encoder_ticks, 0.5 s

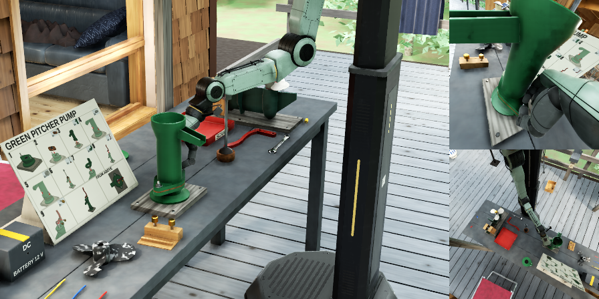R joints -57 7 76 4 -43 16, 343 490 859, -17 18 -97, 72 69 0, 0, tips 22 42 129, 24 69 131, 8 52 89, -13 48 79. Torso joints 843. Base. Camera -606 2273 1761, 38 -84 -38, -91 -41 1
1395,2123,2913,2093,1554,2233,0,22,42,129,24,69,131,8,52,89,-13,48,79,843,0,0,2048

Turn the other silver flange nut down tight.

1395,2123,2912,2092,1555,2234,1,24,61,118,29,49,119,8,52,82,-13,48,74,843,0,0,2048
